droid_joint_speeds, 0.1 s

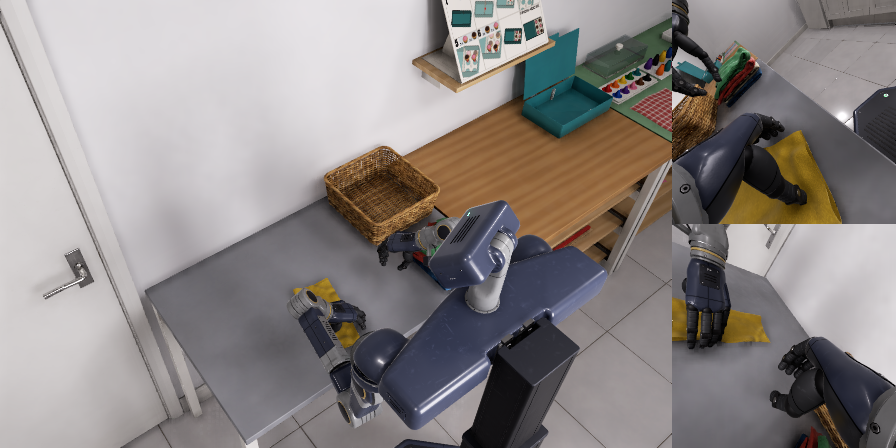R joints 33 13 -23 110 36 -84 -35, 475 -176 932, 14 10 -98, 81 57 17, 34, tips 15 22 124, 21 71 125, 4 71 125, -12 72 122, -28 74 109. L joints -12 21 5 78 38 -99 -86, 424 36 816, -2 -5 -100, 16 99 -5, 96, tips 15 8 124, 21 -103 125, 4 -103 126, -12 -104 122, -27 -100 105. Torso joints 617. Base. Camera -398 676 2389, 55 -41 -73, -60 -80 0

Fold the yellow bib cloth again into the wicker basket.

[0.00, 0.00, 0.00, 0.00, 0.00, 0.00, 0.00, 0.65, 0.000, 0.000, 0.000, 0.000, 0.000, 0.000, 0.000, 0.000, 0.000, 0.000, 0.000, 0.000, 0.000, 0.000, 0.000, -0.03, 0.00, -0.03, 0.01, -0.05, 0.03, 0.03, 0.01, 0.000, 0.000, 0.000, 0.000, 0.000, 0.000, 0.000, 0.000, 0.000, 0.000, 0.000, 0.000, 0.000, 0.000, 0.000, 0.000, 0.000, 0.000, 0.00]
